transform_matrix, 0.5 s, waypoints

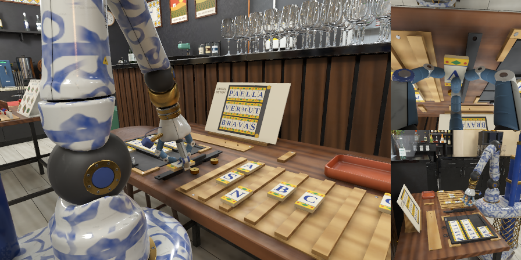R 359 140 29, 24 2 -97, 45 88 13, 21, tips 0 -30 132, 21 14 132, 0 0 128. Base. Camera -63 -344 291, 68 69 -25, 70 -71 -4
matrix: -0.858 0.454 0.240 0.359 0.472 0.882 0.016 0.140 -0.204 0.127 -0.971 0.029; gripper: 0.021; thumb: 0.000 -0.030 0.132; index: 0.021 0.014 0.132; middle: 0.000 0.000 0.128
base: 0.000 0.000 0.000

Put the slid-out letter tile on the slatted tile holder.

matrix: -0.863 0.442 0.243 0.358 0.458 0.889 0.013 0.080 -0.211 0.123 -0.970 0.010; gripper: 0.007; thumb: 0.000 -0.026 0.131; index: 0.017 0.006 0.128
